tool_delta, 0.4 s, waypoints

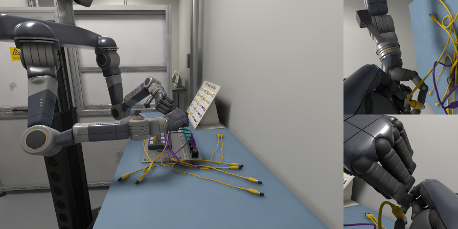R 46 257 778, 45 61 65, 67 -71 20, 2, tips 18 34 106, 18 58 109, 6 46 63, -10 43 56, -22 42 50. L 13 218 783, 78 52 -34, 38 3 92, 12, tips 15 -27 125, 15 -66 126, 6 -43 75, -10 -40 66, -21 -39 60. Base. Camera 405, 0 26 96, 100 1 0

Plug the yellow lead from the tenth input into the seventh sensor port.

R500501500500500500498t501506497i501492495m500500499r500500500l500500500 L510501519500500500499t500500500i500500500m500500499r500500500l499500499 B500500500
